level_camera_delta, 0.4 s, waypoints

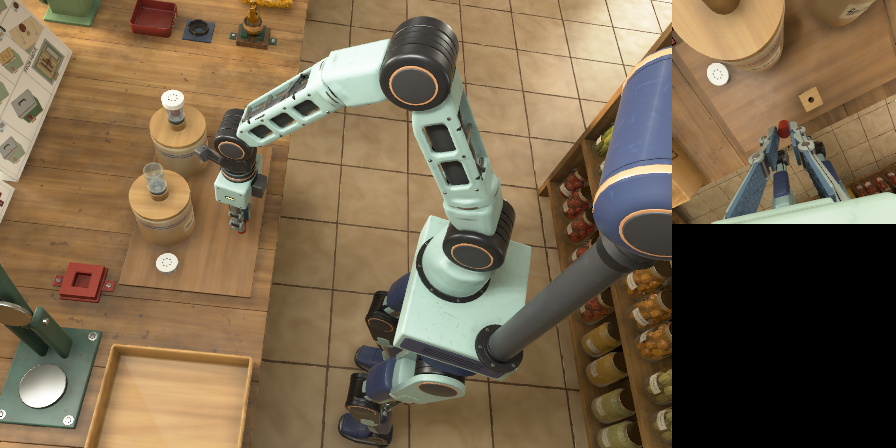R -75 1032 597, 0 100 1, 28 -1 96, 20. Base. Camera 1147, 11 86 50, 99 -12 0

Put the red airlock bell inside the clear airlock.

R476369504500503500480 B500500500
